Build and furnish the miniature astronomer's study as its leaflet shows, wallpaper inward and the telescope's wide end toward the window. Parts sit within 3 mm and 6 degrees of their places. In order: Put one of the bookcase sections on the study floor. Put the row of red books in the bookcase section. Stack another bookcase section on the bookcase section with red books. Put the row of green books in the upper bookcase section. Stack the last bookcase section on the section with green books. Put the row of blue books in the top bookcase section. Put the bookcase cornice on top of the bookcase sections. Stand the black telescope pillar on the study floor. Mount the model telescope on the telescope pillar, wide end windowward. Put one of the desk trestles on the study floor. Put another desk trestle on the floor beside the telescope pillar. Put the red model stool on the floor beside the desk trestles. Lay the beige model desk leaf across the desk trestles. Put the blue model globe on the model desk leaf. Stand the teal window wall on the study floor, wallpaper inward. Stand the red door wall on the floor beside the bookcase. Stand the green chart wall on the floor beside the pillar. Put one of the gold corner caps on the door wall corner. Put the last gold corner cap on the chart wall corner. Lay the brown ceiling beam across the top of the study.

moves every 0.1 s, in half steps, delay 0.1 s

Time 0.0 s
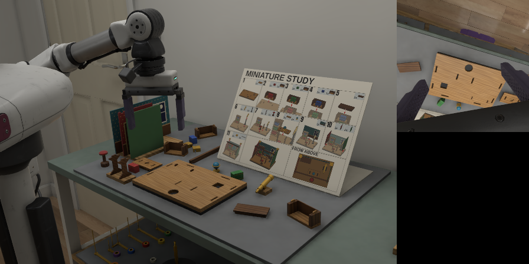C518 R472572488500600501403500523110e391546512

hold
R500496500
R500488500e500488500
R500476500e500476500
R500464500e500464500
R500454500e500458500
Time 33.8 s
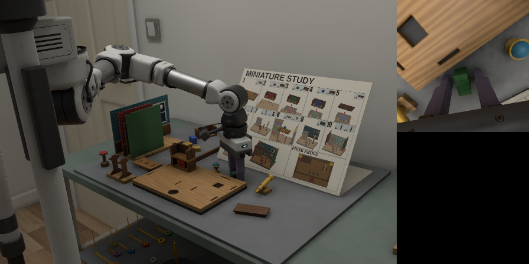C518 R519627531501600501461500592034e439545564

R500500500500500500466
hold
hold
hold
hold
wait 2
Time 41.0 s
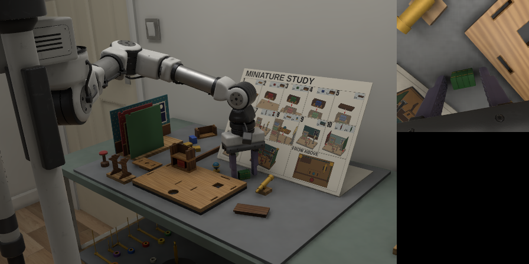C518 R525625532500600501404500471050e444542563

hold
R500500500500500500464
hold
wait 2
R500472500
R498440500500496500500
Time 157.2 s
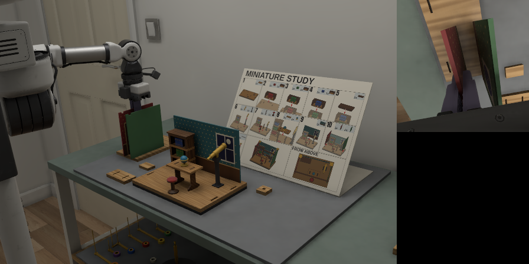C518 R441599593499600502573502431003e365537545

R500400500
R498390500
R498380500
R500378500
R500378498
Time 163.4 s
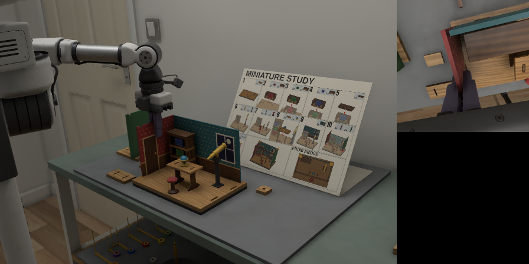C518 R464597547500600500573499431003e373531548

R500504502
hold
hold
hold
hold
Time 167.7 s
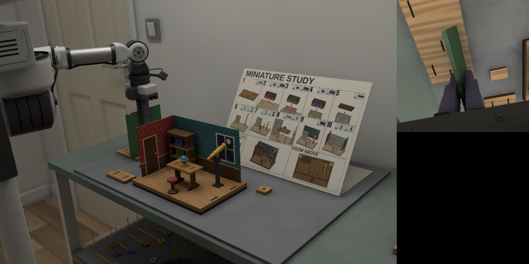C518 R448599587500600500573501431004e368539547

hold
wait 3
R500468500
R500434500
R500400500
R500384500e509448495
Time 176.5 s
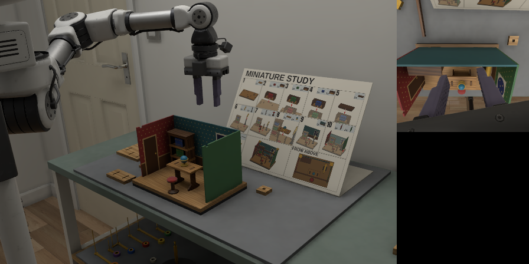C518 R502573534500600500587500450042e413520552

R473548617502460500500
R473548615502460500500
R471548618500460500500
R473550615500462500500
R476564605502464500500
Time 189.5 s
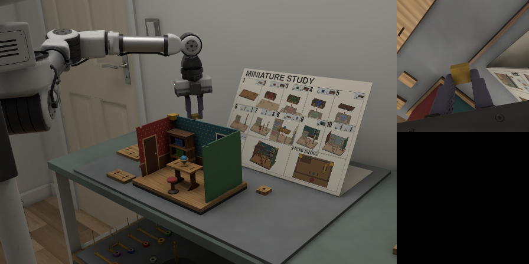C518 R492595576500600501598500518024e404529555

R547458384500560500500e538484496
R547458384498560500500e544486495
R547458384498560500500e552488494
R547458384498560500500
R547458384500554500500
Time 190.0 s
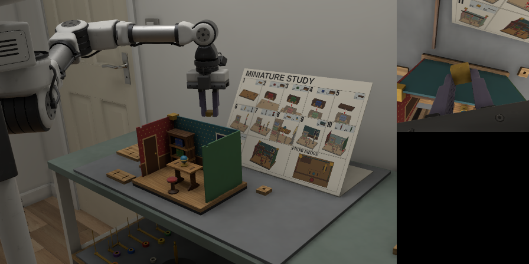C518 R504584547500600501594501465024e414524553

R547460384500548500500
R547474386500536500500
R544494394498524500500
R530526429498512500500
R513548468
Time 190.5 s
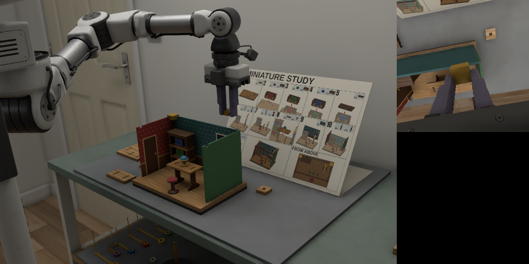C518 R516576518500600501574501433024e432520549

R501542494
R500520500
hold
hold
hold
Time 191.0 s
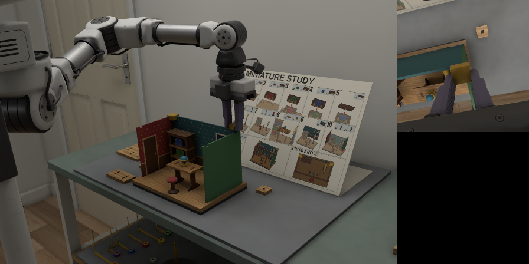C518 R518584513500600501573501432024e435523549

R500502502
R500506502
R500510502
R500512500
R500510500
R500510500
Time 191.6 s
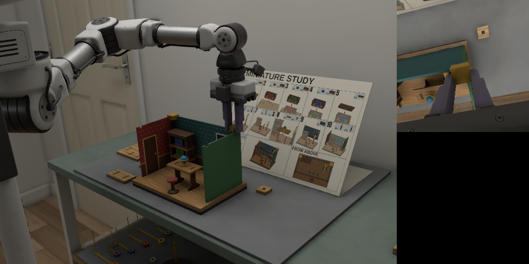C518 R518585514500600501573501432024e435524549

R500510500
R500512500
R500508500
R500504500
hold
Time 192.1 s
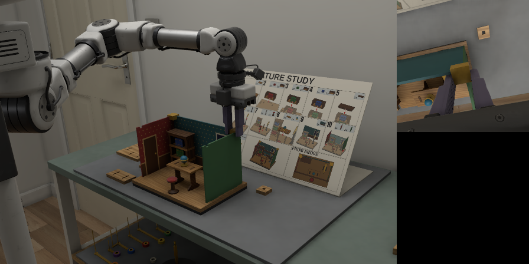C518 R518587514500600501573500432024e435525549

hold
R500500500
hold
hold
hold
R500500500500500500513
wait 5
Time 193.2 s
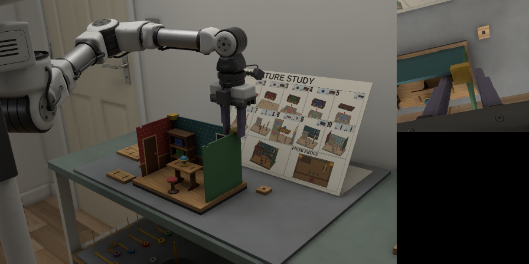C518 R518587514500600501573501432037e435525549

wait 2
R500468500
R497440507500500500489
R485438537
R470464571
R461500599
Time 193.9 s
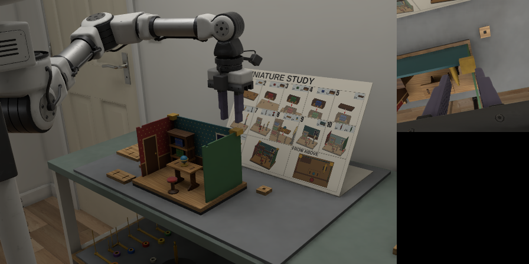C518 R516578518500600501573501432030e433521549

R456532610
R455548614500498500500
R455550614
R453550616
R455552614
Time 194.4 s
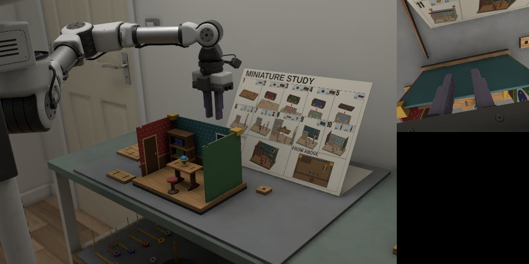C518 R506585543500600500574500432026e416527554

R456558610502498500500
R461568601
R469588576
R481606547500498500500
R491602522
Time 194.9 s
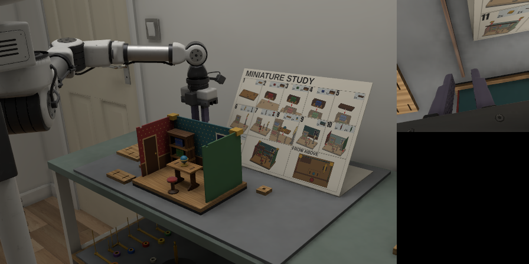C518 R495601569500600501574501433026e406536556

R497580509
R500546500
R502518500
hold
R500500500
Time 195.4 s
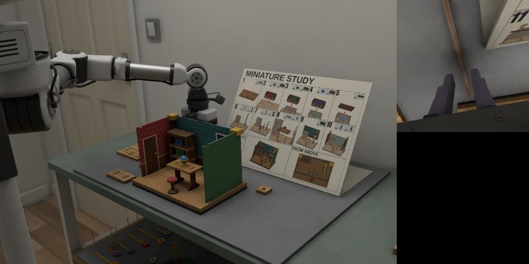C518 R494619572500600501575501433026e406545557

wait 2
R500514500
R500526498
R500536498e500526502
R500532500
R500526500
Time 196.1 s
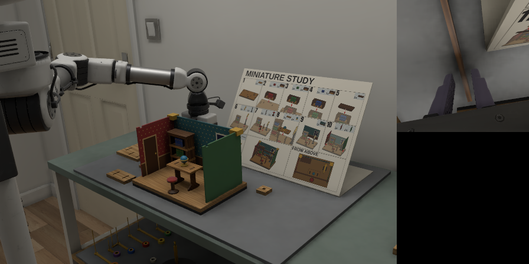C518 R494622572500600501575501433026e406547557

R500518502
hold
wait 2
R500500498500500500474
hold
R500500500
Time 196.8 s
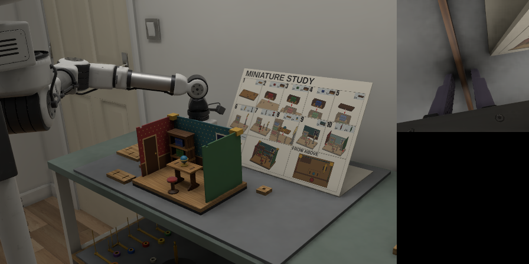C518 R494627572500600501575501433026e407550557

hold
hold
hold
hold
hold
R500464500
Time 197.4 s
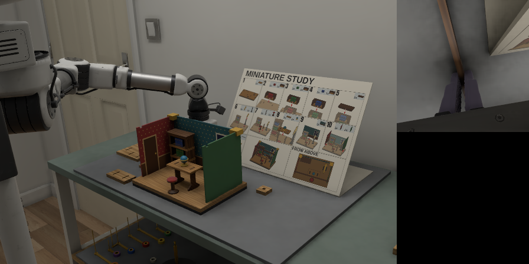C518 R494627572500600501575501433007e407550557

R500426500
R498392500
R500380500
R500370500
R500368500
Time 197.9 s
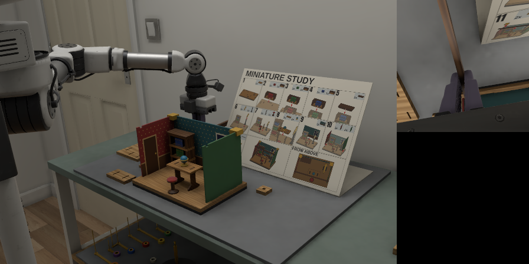C518 R494605572500600501575501433007e405540557

R495368495
R487376484
R467404455
R446436425500504500500
R434462411500526500500e431484486
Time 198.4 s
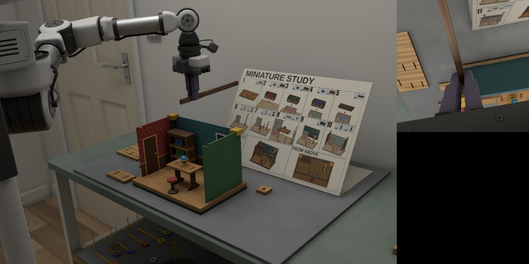C518 R489576566500600501575501433007e402524553

R436476415498548500500
R449488429498568502500
R459492444498578502500
R466492451498584500500
R466492453498586500500
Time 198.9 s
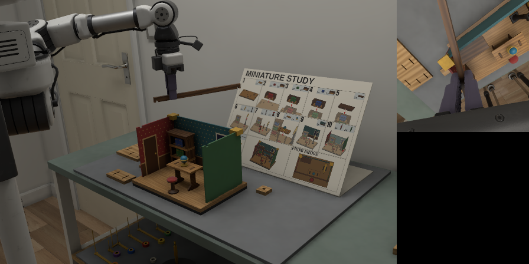C518 R476570547500600501533501406007e387523551

R466492453500584500500
R466492453500584500500e472496490
R466492453500584500500e474494490
R464498453500582502500e477508495
R467528455498572500500e480534501
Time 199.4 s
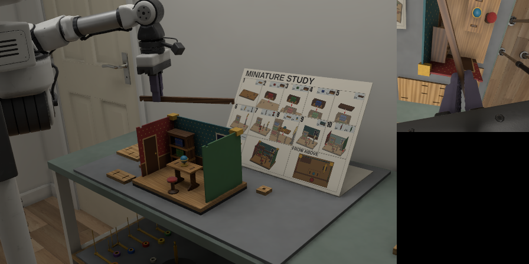C518 R468568536500600501466501406007e380525549

R472558460498556500500e480548503
R482574474498532500500e486550504
R492568489500512500500e495544505
R500546498e496522503
R500520500e500508500
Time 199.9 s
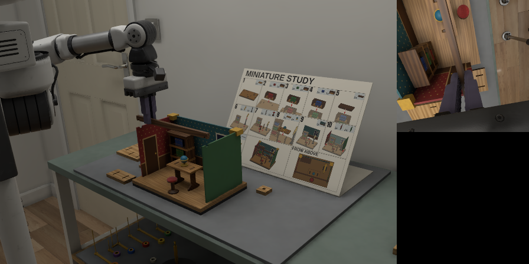C518 R463581528500600500431500427007e376536550

hold
hold
R500500500
R502504500
R502508500500500502500
R502510500
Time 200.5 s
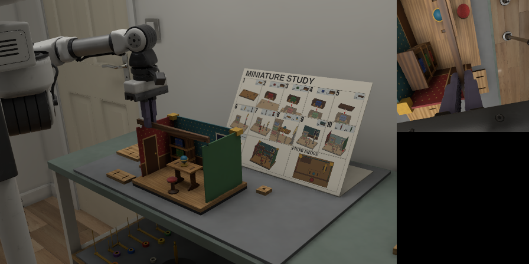C518 R463584528500600500432500427007e376537550

R500512500
R500512500
R500512500
R500510500
R500510500
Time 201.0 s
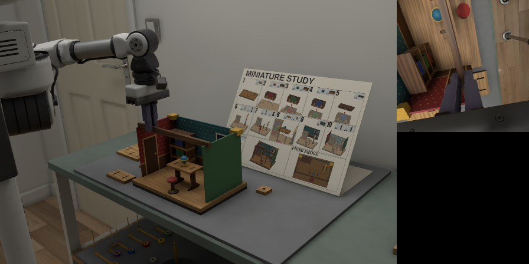C518 R463587528499600501432500427007e376538551

hold
hold
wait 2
R500502500500500502513
hold
hold
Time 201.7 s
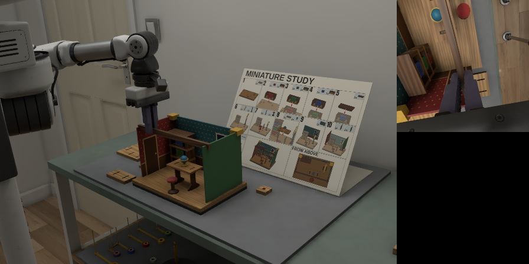C518 R463588528500600500432500427007e376538551

hold
hold
hold
hold
hold
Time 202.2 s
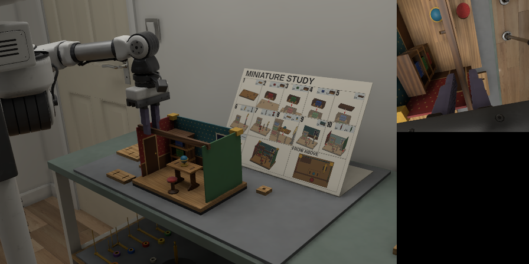C518 R463588528499600500432500427020e377538551

R500476500500500500540
R500448500
R495418495
R490406489e487422480
R481406479e480418473
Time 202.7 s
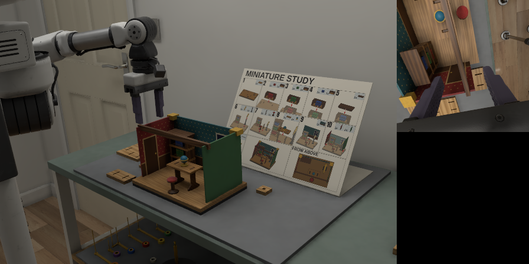C518 R462576528499600500432500427060e377534550

R471414470e478438473
R467438467
R471460470
R481482481
R493494491
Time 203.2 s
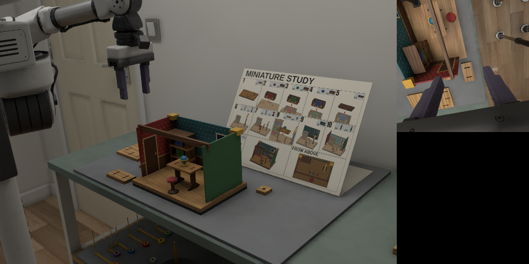C518 R456559520499600501432500427060e371520544

hold
hold
hold
hold
hold
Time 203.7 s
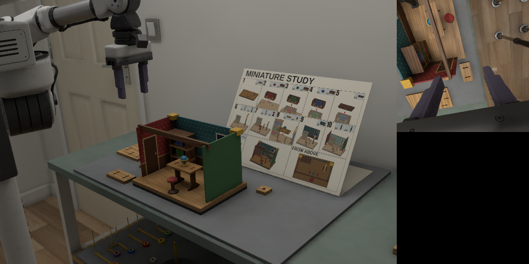C518 R455559520499600500432500427060e371520544

hold
hold
hold
hold
hold
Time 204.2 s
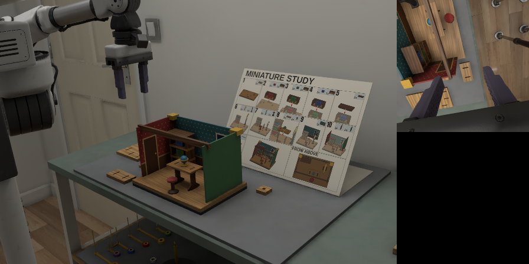C518 R455559520499600500432499427060e371520544

done
